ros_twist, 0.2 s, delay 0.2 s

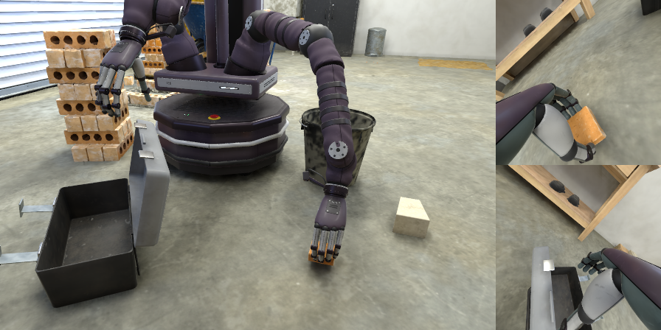R 674 49 427, 0 0 -100, 100 0 0, 114, tips 15 -24 137, 21 109 141, 4 109 141, -13 110 136, -28 111 118. L 604 543 51, 0 0 -100, -100 6 0, 61, tips 16 -5 140, 21 -81 140, 4 -81 140, -12 -80 136, -27 -78 121. Camera 1350 582 649, -85 -29 -43, -32 95 0

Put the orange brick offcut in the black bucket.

right_twist: {linear: {x: 0.000, y: 0.000, z: 0.000}, angular: {x: 0.00, y: 0.00, z: 0.00}}
right_gripper: {position: 0.114}
right_thumb: {thumb_x: 0.000, thumb_y: 0.000, thumb_z: 0.000}
right_index: {index_x: 0.000, index_y: 0.000, index_z: 0.000}
right_middle: {middle_x: 0.000, middle_y: 0.000, middle_z: 0.000}
right_ring: {ring_x: 0.000, ring_y: 0.000, ring_z: 0.000}
right_little: {little_x: 0.000, little_y: 0.000, little_z: 0.000}
left_twist: {linear: {x: -0.009, y: 0.000, z: 0.060}, angular: {x: 0.00, y: 0.05, z: 0.13}}
left_gripper: {position: 0.046}
left_thumb: {thumb_x: 0.000, thumb_y: 0.000, thumb_z: 0.000}
left_index: {index_x: 0.000, index_y: 0.000, index_z: 0.000}
left_middle: {middle_x: 0.000, middle_y: 0.000, middle_z: 0.000}
left_ring: {ring_x: 0.000, ring_y: 0.000, ring_z: 0.000}
left_little: {little_x: 0.000, little_y: 0.000, little_z: 0.000}
